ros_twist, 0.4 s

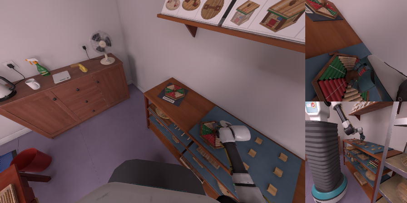R 435 -416 872, 0 1 -100, 95 -30 0, 27, tips 14 25 124, 24 67 125, 6 67 125, -10 43 56, -22 42 51. Base. Camera 68 3 1559, 65 8 -76, 12 -99 0

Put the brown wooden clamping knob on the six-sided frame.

twist: {linear: {x: 0.000, y: 0.000, z: 0.000}, angular: {x: 0.00, y: 0.00, z: -1.94}}
gripper: {position: 0.012}
thumb: {thumb_x: 0.003, thumb_y: 0.000, thumb_z: 0.000}
index: {index_x: 0.000, index_y: 0.000, index_z: 0.000}
middle: {middle_x: 0.000, middle_y: 0.000, middle_z: 0.000}
ring: {ring_x: 0.000, ring_y: 0.000, ring_z: 0.000}
little: {little_x: 0.000, little_y: 0.000, little_z: 0.000}
cmd_vel: {linear: {x: 0.000, y: 0.000}, angular: {z: 0.000}}
